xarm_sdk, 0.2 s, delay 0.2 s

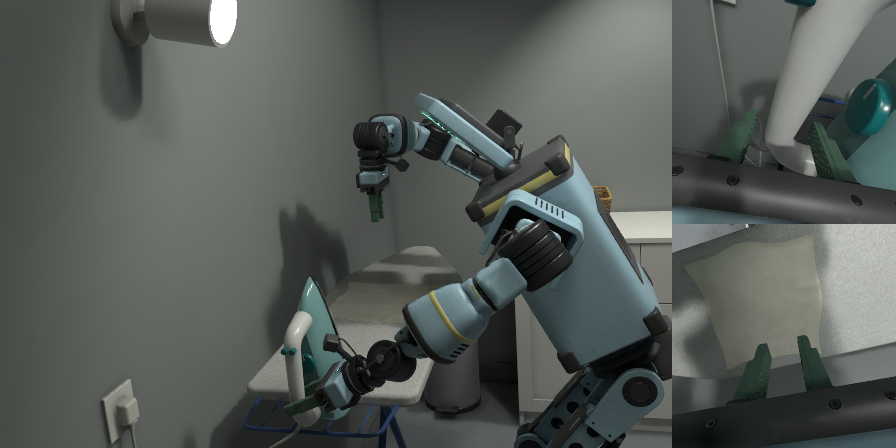R 455 11 1137, 0 0 -100, 3 100 0, 30. L 476 632 928, 90 -2 -43, -1 -100 2, 56. Camera -11 1803 1552, 30 -93 -22, -95 -29 -9
right.set_servo_cartesian([455.5, 11.1, 1137.3, -179.9, 0.1, 178.2])
right.set_gripper_position(233)
left.set_servo_cartesian([476.5, 632.3, 928.2, 177.6, -64.6, 1.5])
left.set_gripper_position(434)

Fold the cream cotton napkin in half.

right.set_servo_cartesian([436.6, -17.5, 1109.4, -178.6, 1.7, 165.4])
left.set_servo_cartesian([421.0, 631.7, 958.6, 177.6, -64.7, 1.5])
